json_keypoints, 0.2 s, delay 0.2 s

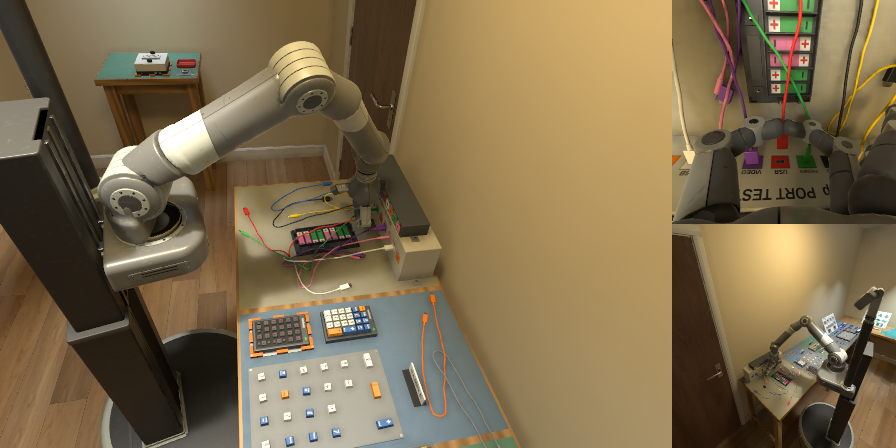R 632 92 872, 2 7 -100, 17 98 7, 0, tips 0 -12 158, 30 126 155, 0 8 161, -30 126 156. Base. Camera 150 -727 1716, 33 66 -68, 92 -39 7
{"arm": {"points": [630.2, 83.6, 991.3, 630.3, 82.0, 870.9, 633.8, 101.7, 872.3], "thumb": [0.0, -12.0, 158.4], "index": [30.3, 126.3, 155.3], "middle": [0.0, 7.5, 161.1], "ring": [-30.3, 126.1, 155.7]}, "base": [0.0, 0.0, 0.000]}

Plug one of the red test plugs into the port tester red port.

{"arm": {"points": [642.5, 83.6, 987.3, 644.1, 79.0, 867.0, 647.8, 98.7, 868.0], "thumb": [0.0, 6.0, 146.1], "index": [30.3, 126.5, 155.2], "middle": [0.0, -21.4, 138.1], "ring": [-30.3, 126.2, 155.6]}, "base": [0.1, 0.0, 0.000]}
